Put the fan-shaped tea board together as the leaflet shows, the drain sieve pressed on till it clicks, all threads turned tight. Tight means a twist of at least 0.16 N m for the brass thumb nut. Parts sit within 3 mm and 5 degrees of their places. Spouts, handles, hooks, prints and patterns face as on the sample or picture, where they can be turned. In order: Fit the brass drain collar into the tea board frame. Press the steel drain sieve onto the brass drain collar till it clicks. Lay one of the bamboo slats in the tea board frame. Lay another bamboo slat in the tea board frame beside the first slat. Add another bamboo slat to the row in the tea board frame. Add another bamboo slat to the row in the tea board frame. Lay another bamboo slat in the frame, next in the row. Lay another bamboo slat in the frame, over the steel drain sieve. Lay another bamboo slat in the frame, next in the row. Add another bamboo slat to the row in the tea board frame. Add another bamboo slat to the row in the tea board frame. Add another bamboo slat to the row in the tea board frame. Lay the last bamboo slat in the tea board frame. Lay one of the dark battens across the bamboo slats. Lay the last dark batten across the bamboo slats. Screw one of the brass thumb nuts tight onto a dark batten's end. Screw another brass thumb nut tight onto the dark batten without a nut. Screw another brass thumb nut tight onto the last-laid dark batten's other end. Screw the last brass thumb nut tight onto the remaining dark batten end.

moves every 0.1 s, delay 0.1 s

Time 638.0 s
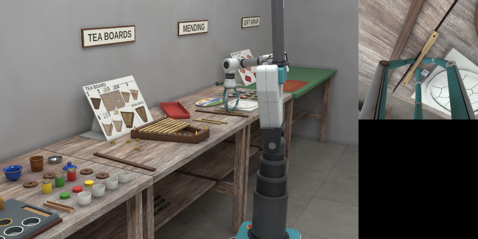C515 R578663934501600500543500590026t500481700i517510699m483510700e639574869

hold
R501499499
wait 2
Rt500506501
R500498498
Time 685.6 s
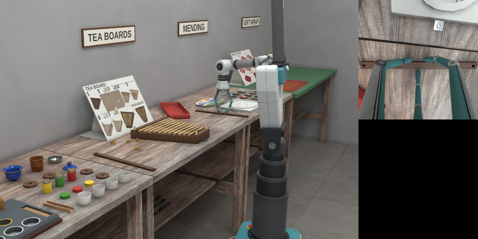C515 R565663923500600500560500420039t500474700i523513700m477513700e637575870

Rm509495500
hold
hold
Rm507496499
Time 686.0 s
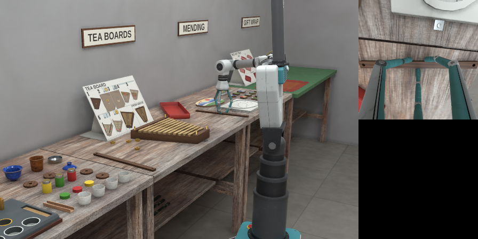C515 R565663922500600500560500420035t500474700i523513700m483509700e637575870

Rm510495498
Rm513494497
Rm514493496
Rm515493494
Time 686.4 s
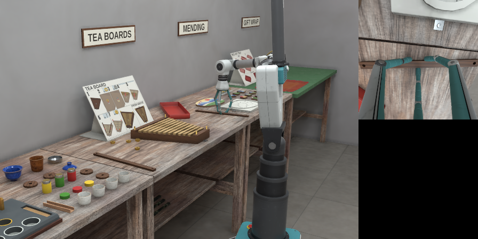C515 R565663922500600500560500420034t500473700i525512700m486508701e637575870

Rt500502499i497502499
hold
hold
hold
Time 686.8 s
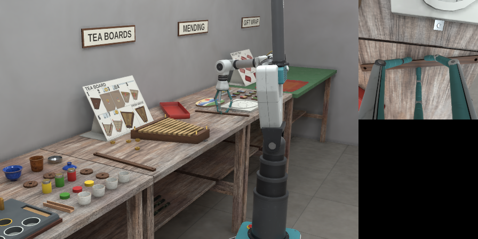C515 R565663922500600500560500420034t500473700i526511700m488509700e637575870

R501489499
R500478498
R499461496500501500500
R495450490500503500500
R486452476500505500500
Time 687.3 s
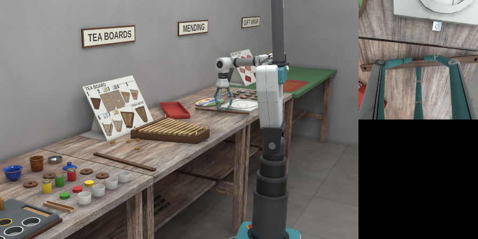C515 R565658922500600500560500420034t500473700i526511700m488509700e638574869

R476461460500506500500
R467475447500507500500
R463486441500508500500
R462493438500508500500
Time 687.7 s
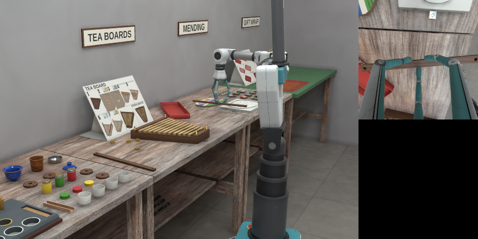C515 R559645912500600500554500416034t500473700i526511700m488509700e638573869

R462497437500508500500
R461498437499508500500e477510506
R462498437499509500500
R461498438499509500500
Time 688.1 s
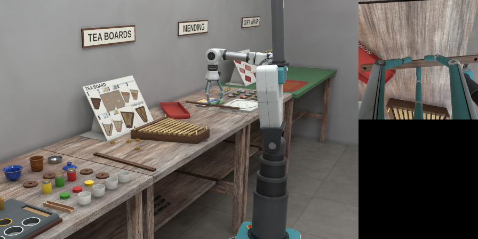C515 R546643891500600501546501411034t500473700i526511700m488509700e633576870

R462498438500508500500
R462499438500508500500
R461498438499508500500
R462498438499509500500e453514500
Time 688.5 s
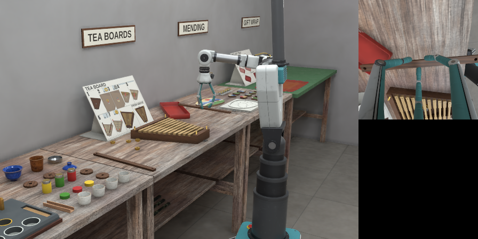C515 R533643870500600501537501407034t500473700i526511700m488509700e622580872

R461498438499508500500e450514498
R462499437500508500500e449513496
R462499438500508500500e447513493
R463499440500508500500
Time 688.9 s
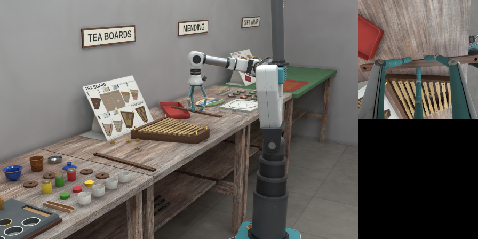C515 R520643850500600500528500404034t500473700i526511700m488509700e605585871

R465499443500508501500
R470500450
R476501459
R485505473
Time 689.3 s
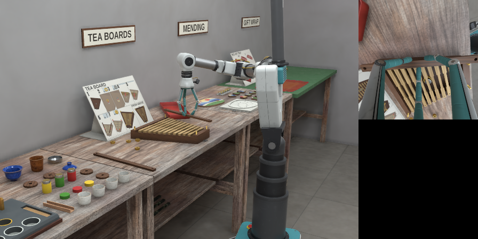C515 R508644830500600500519500402034t500473700i526511700m488509700e587589867

R493508486
R498507495
R500503498
hold
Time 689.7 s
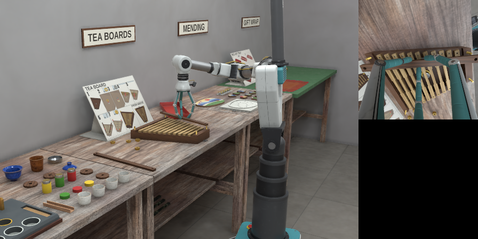C515 R505646824500600500519500402034t500473700i526511700m488509700e581591865

hold
hold
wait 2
R504499503500502500500
R508500506500503500500
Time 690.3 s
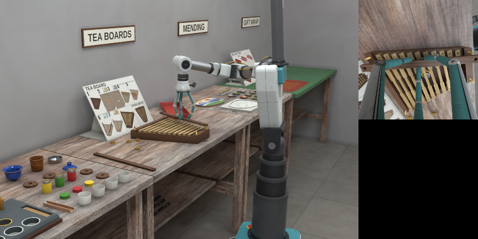C515 R504646824500600500519500402034t500473700i526511700m488509700e581591865

R510500508500503500500
R509500508
hold
R503500502
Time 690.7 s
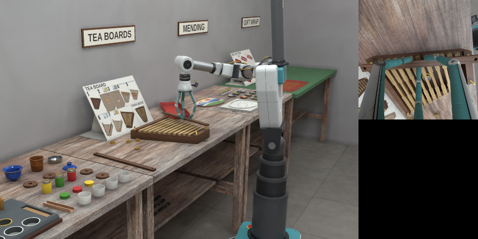C515 R507647827500600500516500401034t500473700i526511700m488509700e585591866

hold
R501500499
R501501498
R501503498
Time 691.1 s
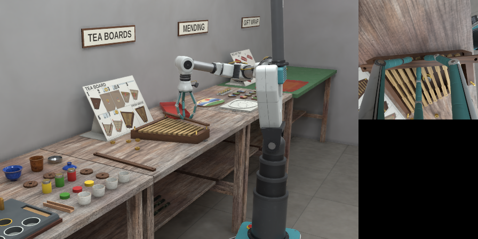C515 R507647827500600500516500401034t500473700i526511700m488509700e586591866

R501504498
R500505499
R500505499
R500505499
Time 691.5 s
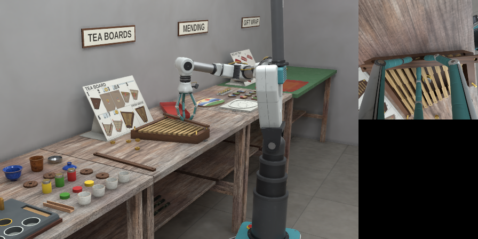C515 R508649827500600500516500401034t500473700i526511700m488509700e586591866

R501505499
R501505499
hold
R501502498
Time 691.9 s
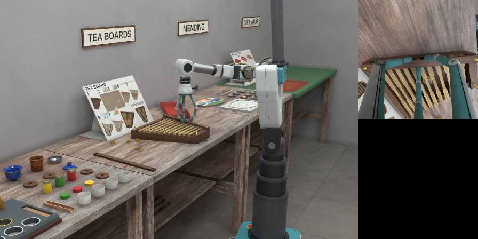C515 R508651827500600500516500401034t500473700i526511700m488509700e586592866

hold
hold
hold
Ri496502500m499499500
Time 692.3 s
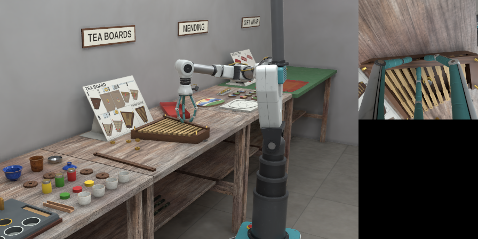C515 R508652827500600500516500401034t500473700i526511700m488509700e586593866

R501499500t500501500i499501500
Rt500499500i501500500m501500500
Rt500498500i502501500m501500500
Rt500497500i503501500m500500499
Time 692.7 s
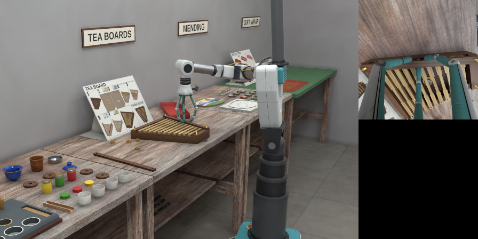C515 R508652827500600500516500401036t500473699i527511700m486510700e587592866

Rt500497500i503502500m499501499
Rt500494500i504504500m494503500
Rt500494500i504505500m487506500
R501498498t500497500i501504500m487506500
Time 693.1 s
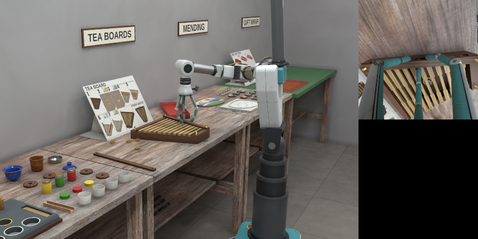C515 R508652827500600500516500401046t500467700i531514700m482512700e587593866

Rt500501500i498502500
R501495498t500501500
R501491499m499500500
R500486499
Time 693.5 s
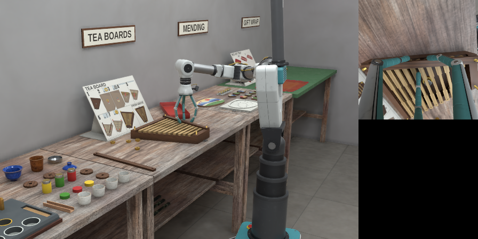C515 R508651827500600500516500401055t500466700i530517700m471517700e587592866

R500482499
R500481499
R500484499
R501489499
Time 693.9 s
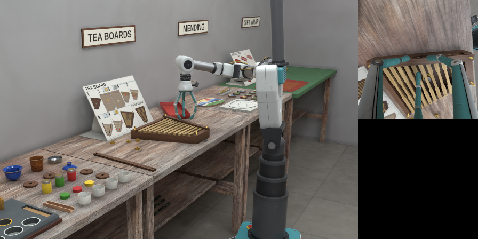C515 R508646827500600500516500401055t500466700i530517700m471517700e586590866

hold
hold
hold
hold
B500503501
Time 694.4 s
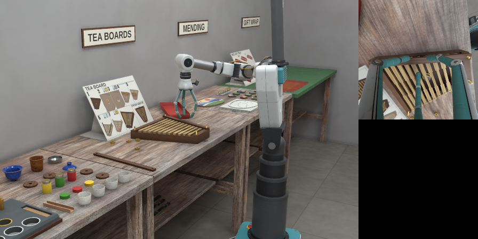C515 R508644827500600500516500401055t500466700i530517700m471517700e586590866

B501512503
B502525506
B502538509
B502549512
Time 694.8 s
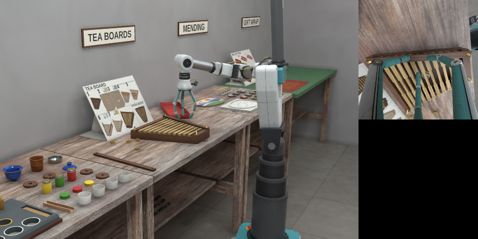C515 R505645823499600499517499401055t500466700i530517700m471517700e582590861

B503557514
B503561515
B503562516
B503560516
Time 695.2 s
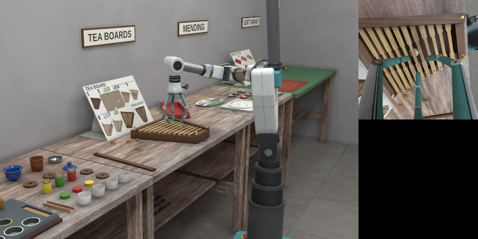C515 R491644790500600500521500402055t500466700i530517700m471517700e563590830

B503556515
B503549513
B502540511
B502530508
